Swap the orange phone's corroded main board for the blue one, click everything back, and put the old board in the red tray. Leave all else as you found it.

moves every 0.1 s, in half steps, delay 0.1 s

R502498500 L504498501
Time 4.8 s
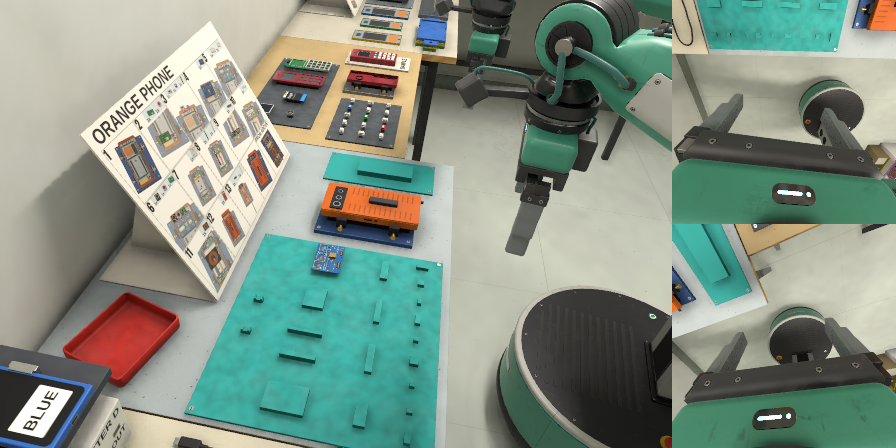C540 R572613497501600500535500594110e623569573 L557594373501600500534500594110e627565318

B504504500
B513512500
L498500500 B523523500
B531531500
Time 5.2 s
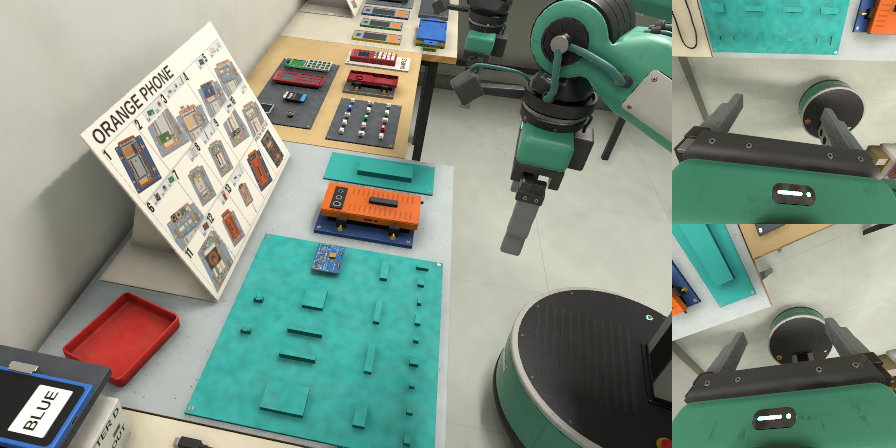C540 R568613495500600500535500594110e620569572 L553593371500600499534500594110e624565316

B535534500
B533532500
B526526500
R511494506 B516516500
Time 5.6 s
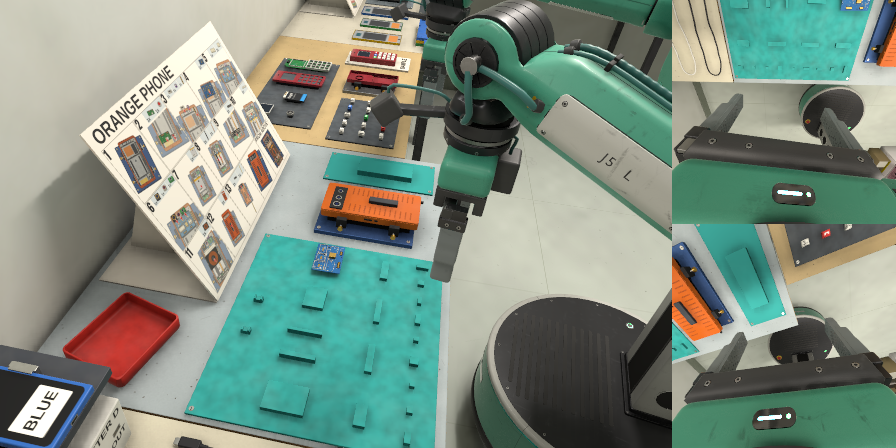C540 R548614486501600500535499594110e602570563 L533594362501600500534500594110e606565308

hold
hold
hold
hold
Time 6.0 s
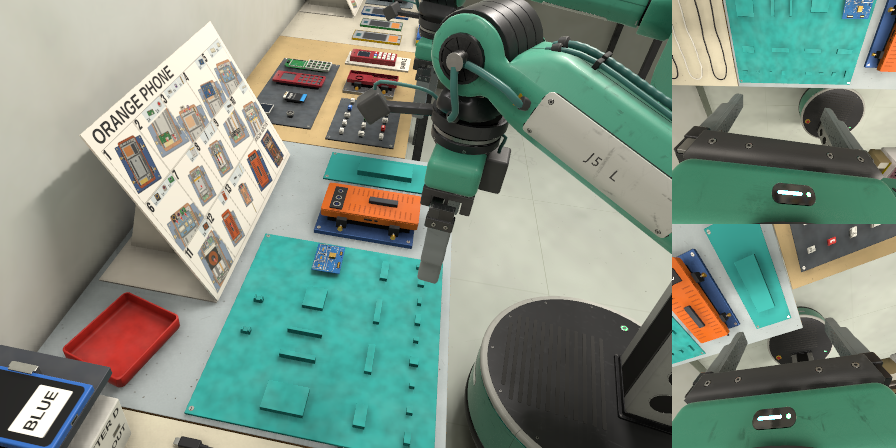C540 R547613485500600500535500594110e597569562 L532593361500600500534500594110e601565306

hold
R513498508 L500498500
R531496520
R543496530
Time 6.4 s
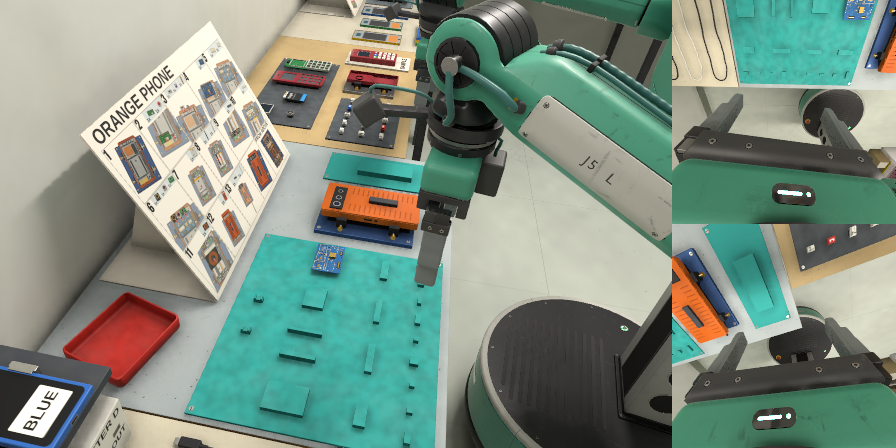C540 R549613487501600500535500594110e599570564 L531593361501600500534500594110e600565306

R551498534
R558500539
R564500542
R567498545
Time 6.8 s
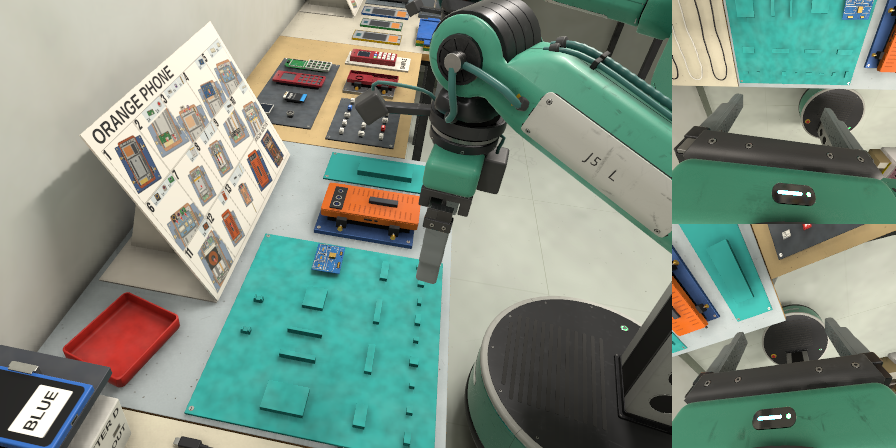C540 R559613494500600500535500594110e604571572 L531593361501600500534500594110e601565306

R569498545
R569500545e547498553
R565500544
R562498540
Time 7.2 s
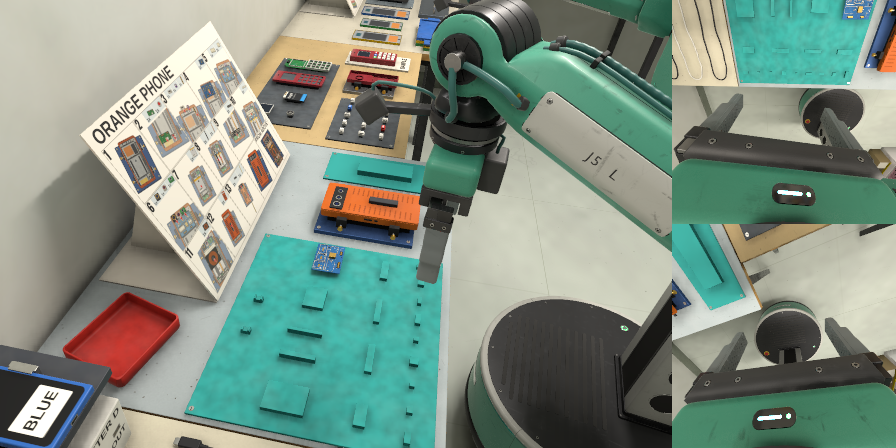C540 R575613504500600500535500594110e616571587 L531593361501600500534500594110e601564306

R555498534
R544498528
R533498522
R518498513
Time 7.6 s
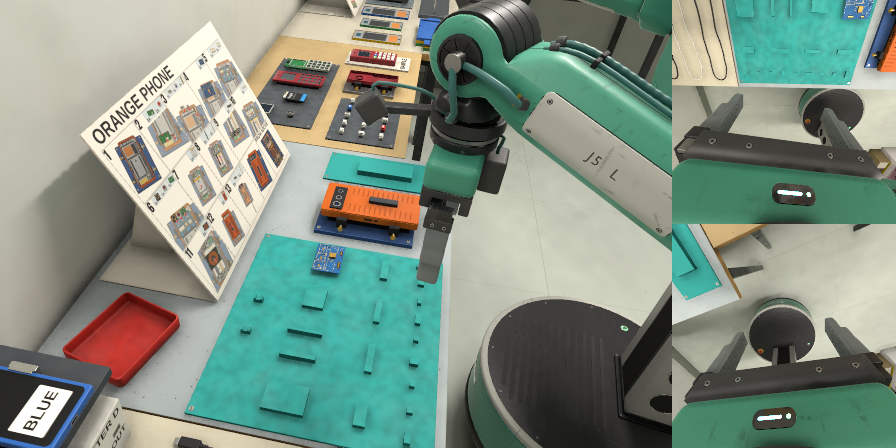C540 R584613510500600500535500594110e623571592 L531593361501600500534500594110e601565306

hold
R502500500
hold
hold
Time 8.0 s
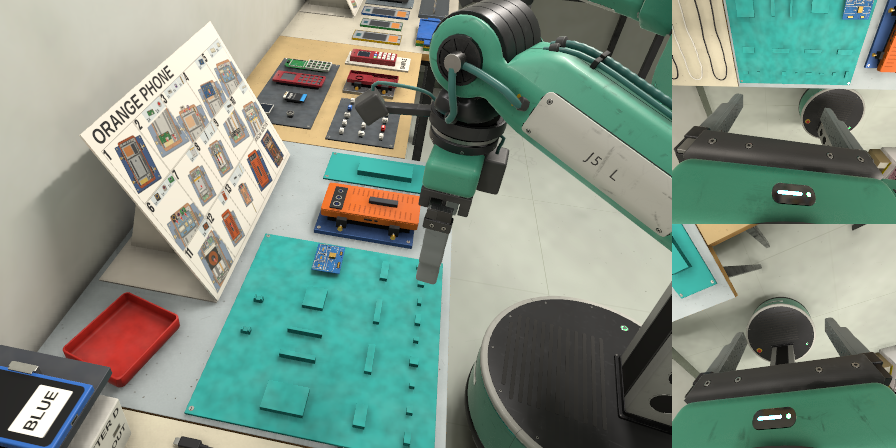C540 R585613511501600500535500594110e625572594 L531593361501600500534500594110e601565306

hold
R504498501 L506496503
R506496503 L508494503
hold
hold
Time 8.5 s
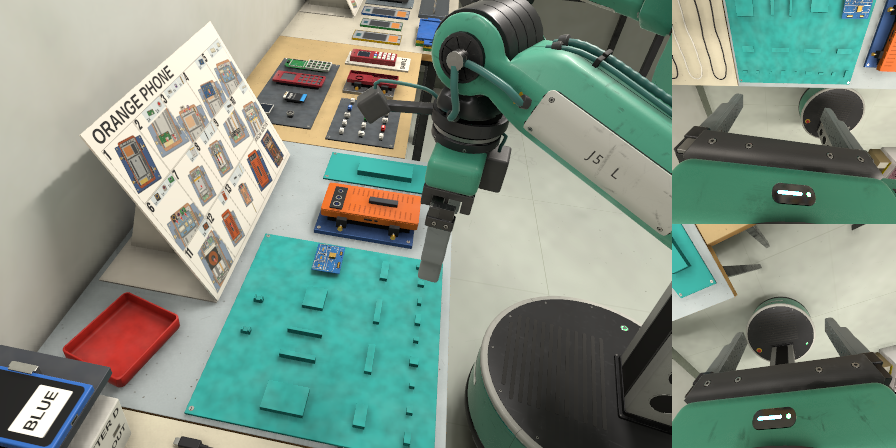C540 R586613511501600500535500594110e625572594 L531593361501600500534500594110e601565306

R502500500
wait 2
L501498506
L497498516498496502500
L491500529495494503500e481476513
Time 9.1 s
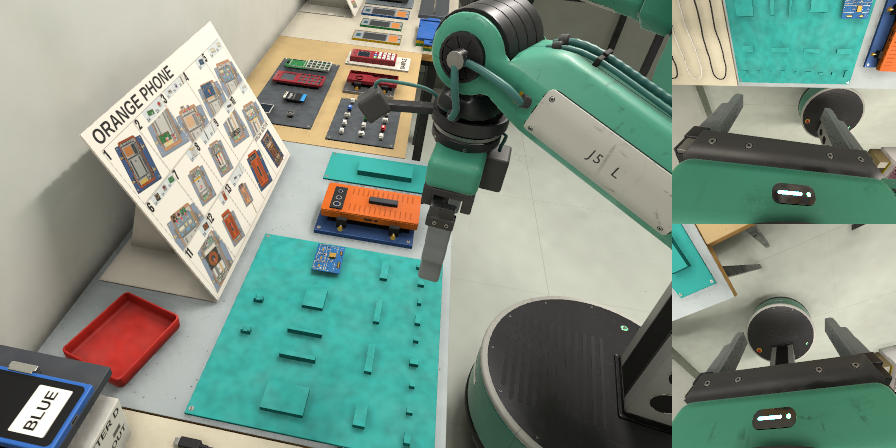C540 R586613511501600500535500594110e625572594 L531593362501600499533500594110e600563306

L488502545495492503500e472470519
L485508560497492504500e463466526
L483514574497492506500e456460533
L484522587497490506500e446464541
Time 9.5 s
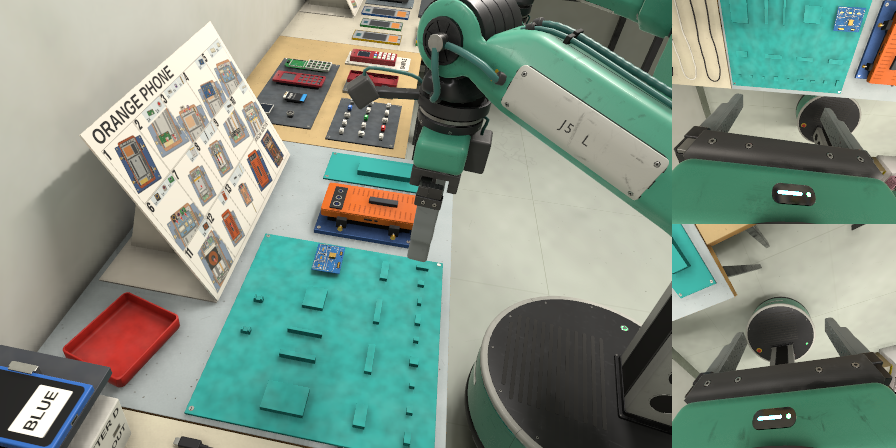C540 R586613511501600500535500594110e625572594 L528594371499600496528504596110e595558310

L489528598499492504500e441470546
L495536605502494500500e438478550
L503542606504494499500e438486554
L508544601506496499500e442496553
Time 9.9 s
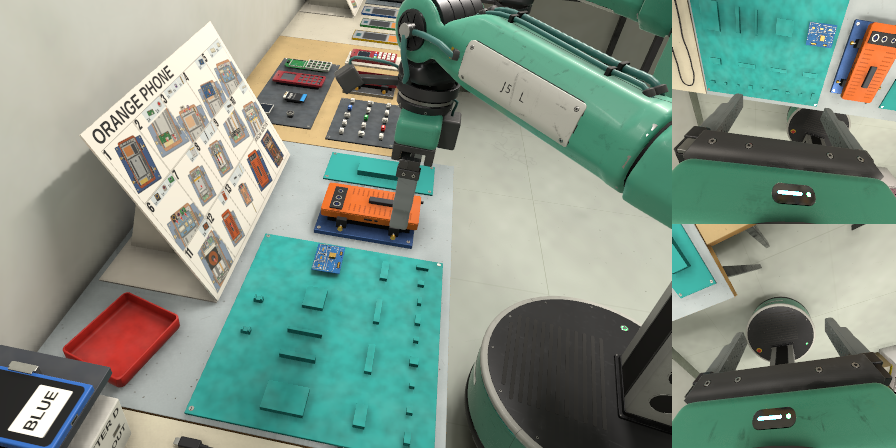C540 R586613511501600500535500594110e625572594 L525602394497600495521505598110e579551323

L514540590507496497500e451502544
L517536574507496497500e458504541
L515526553507498497500e470506529
L510514532e483506517
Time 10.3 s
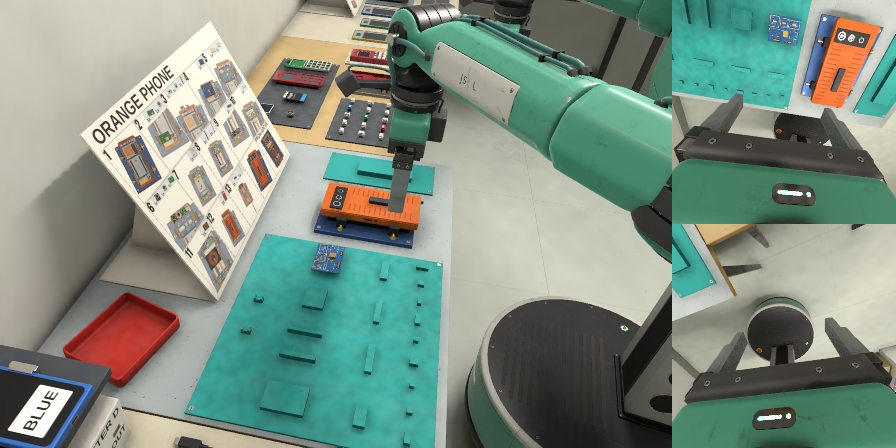C540 R586613511501600500535500594110e625572594 L528611412500600499519501598110e570551331

L506504513
hold
hold
hold
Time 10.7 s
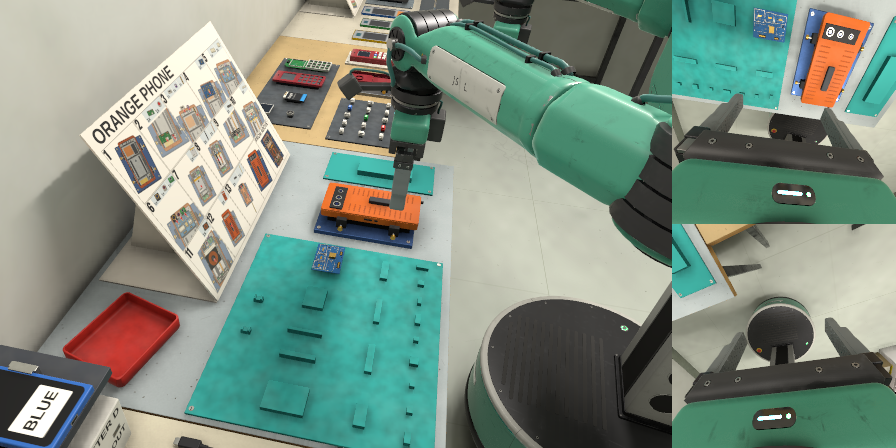C540 R586613511501600500535500594110e625572594 L528612415500600500519500598110e570552332

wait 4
L501516516
L500534536
L498552557
L497564571
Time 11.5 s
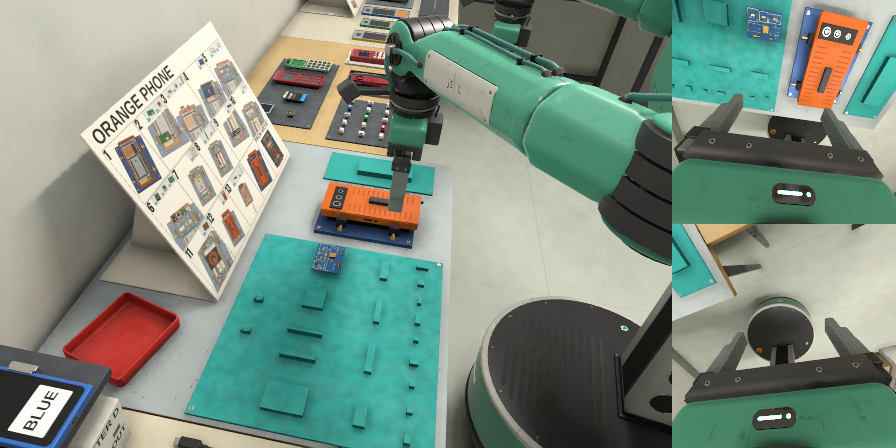C540 R586613511501600500535500594110e625572594 L528618420500600500519500598110e565552337

L497568575e451506570
L498562569
L499550549
L501538529
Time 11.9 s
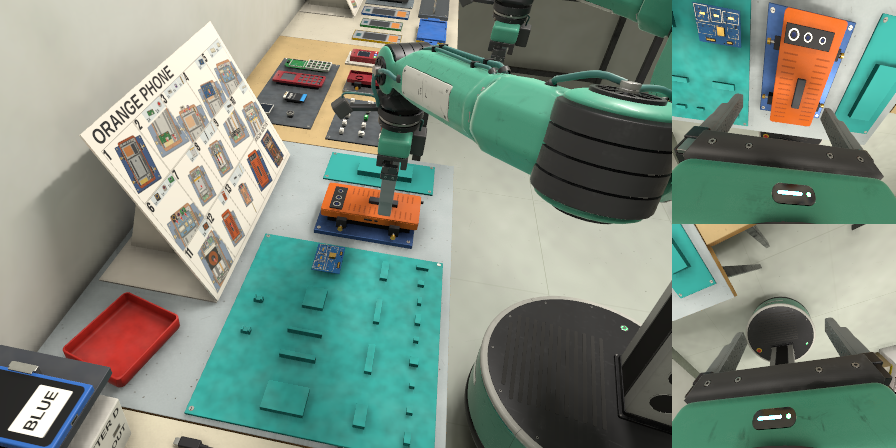C540 R586613511501600500535500594110e625572594 L527632435500600500519500598110e556555351

L500518512
L502504502
hold
L502496500500500500460
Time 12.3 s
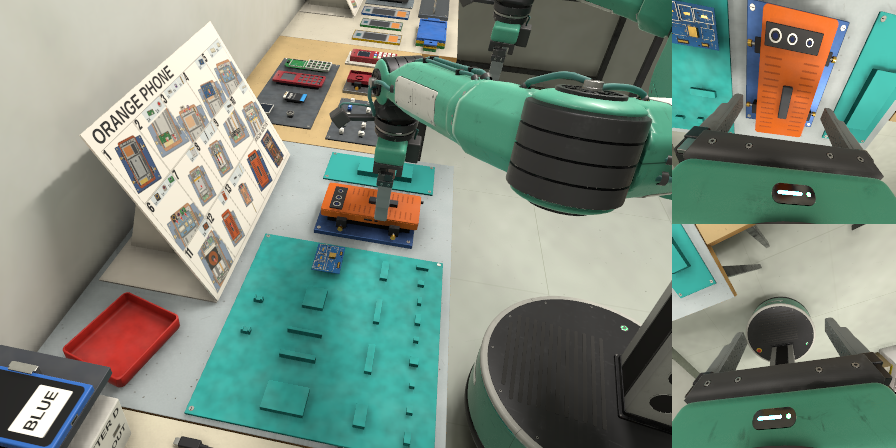C540 R586613511501600500535500594110e625572594 L527636438500600500519500598110e555556352

L502498500500500500460
L502498500500500500460
L502498500500500500460
L502498500500500500460
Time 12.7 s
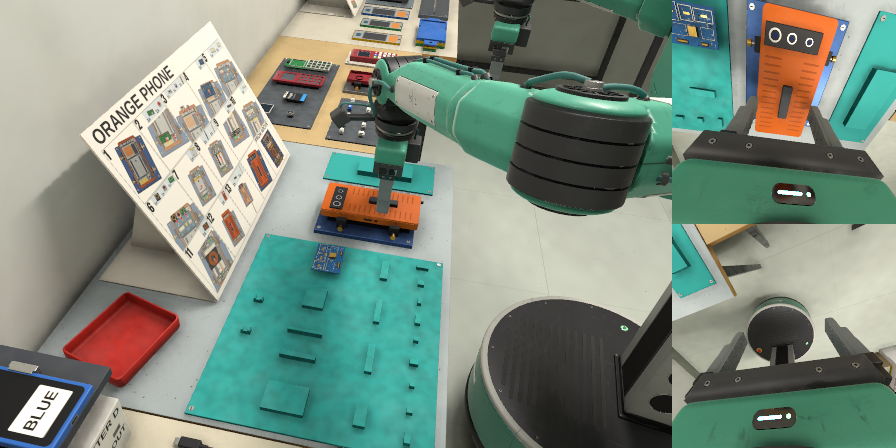C540 R586613511501600500535500594110e625572594 L527636438500600500519500598066e555556353

L502498500500500500480
hold
hold
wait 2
L502508500
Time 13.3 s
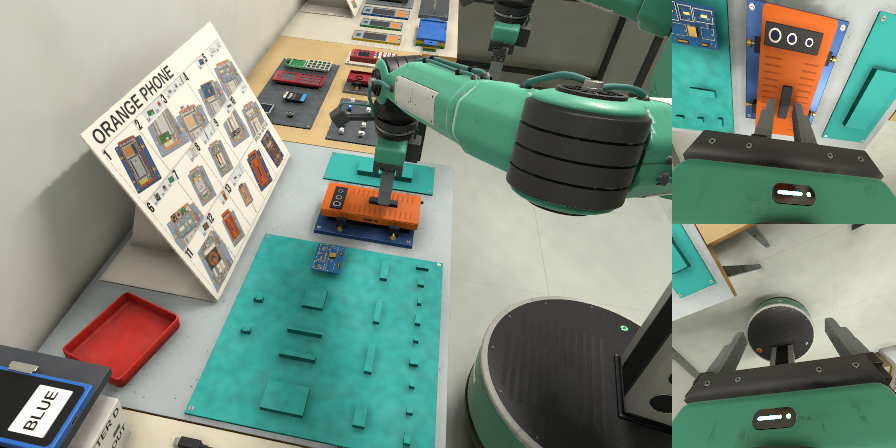C540 R586613511501600500535500594110e625572594 L527636438500600500519500598024e554556353

L500518500
L500516500
L502508500
hold
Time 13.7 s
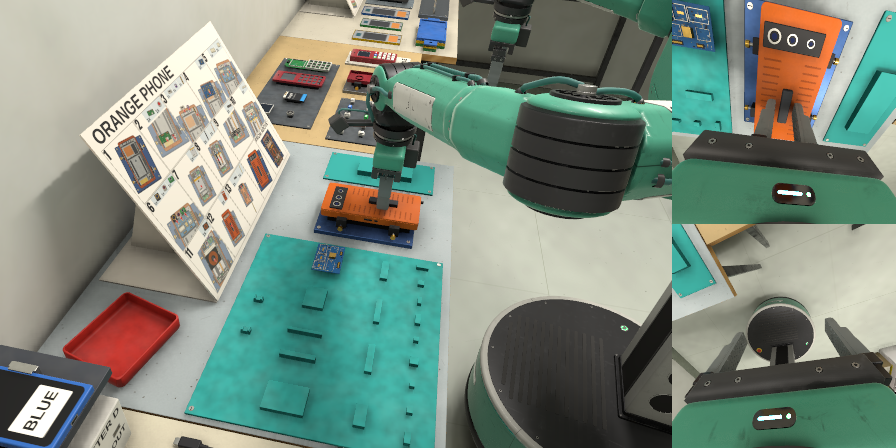C540 R586613511501600500535500594110e625572594 L526639438500600500519500598024e554557353

hold
L502498500498500500476
hold
hold
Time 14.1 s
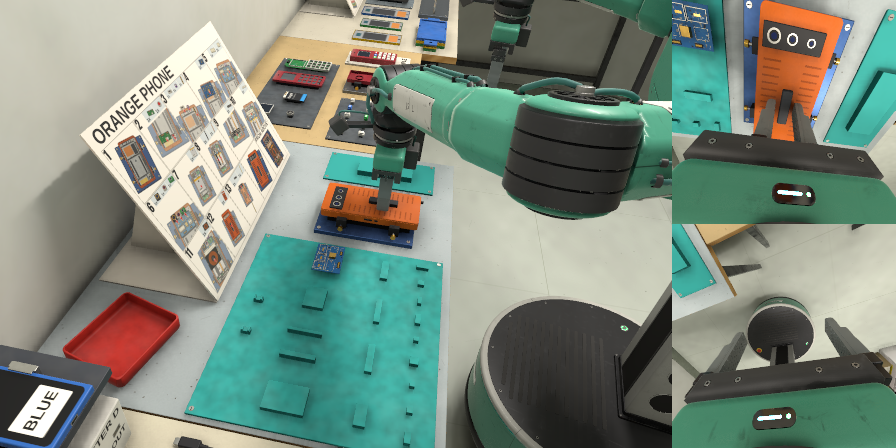C540 R586613511501600500535500594110e625572594 L527640438501600499519501598013e554557354

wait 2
L502496500
L502492500
L502488500
L502486500
L502486498
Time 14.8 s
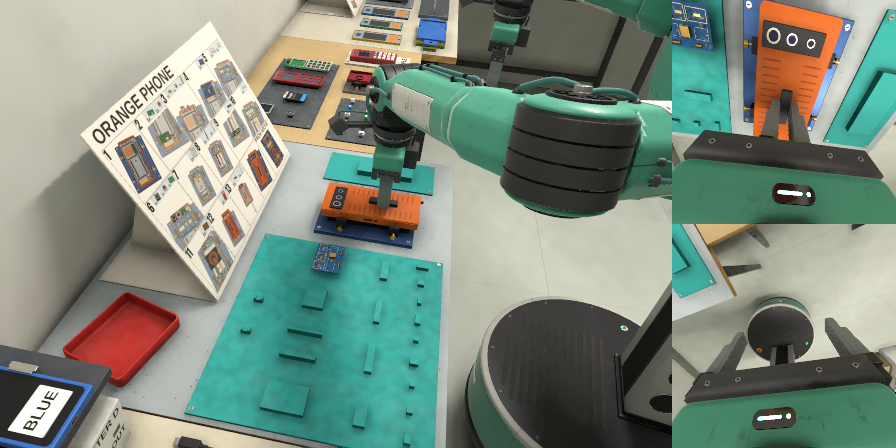C540 R586613511501600500535500594110e625572594 L526639438501600499519501598013e554557353

L502494498
L502496500
hold
hold
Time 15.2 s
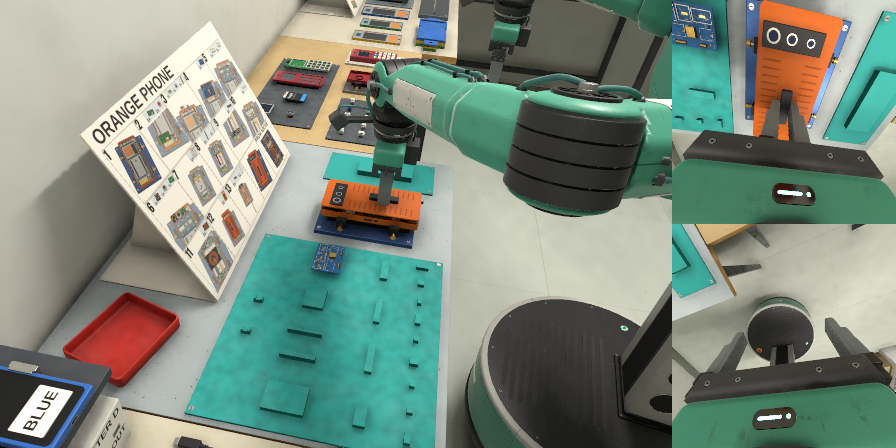C540 R586613511501600500535500594110e625572594 L526638438501600499519501598013e554557353

L508496526
L512494555e479492551
L518496582500500502500e472488574
L521498599e470494590
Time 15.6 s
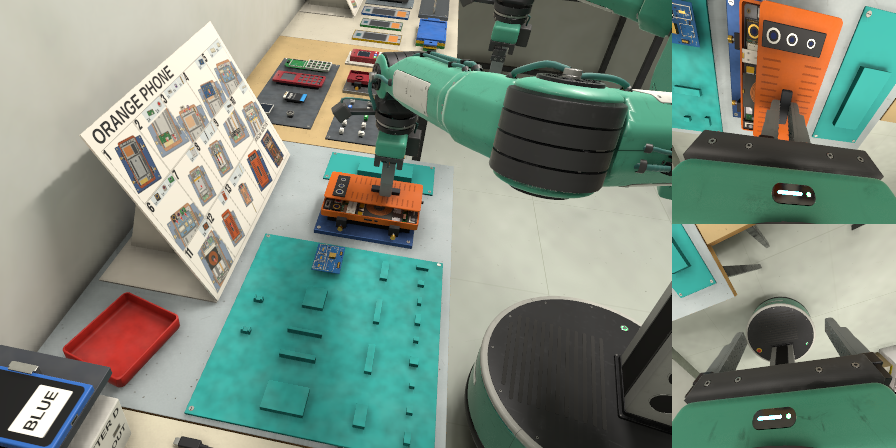C540 R586613511501600500535500594110e625572594 L528637446501600499519501598013e552556358

L523498608e472498599
L522500605502500500500e476504597
L519514585e483512582
L514528557e489516563
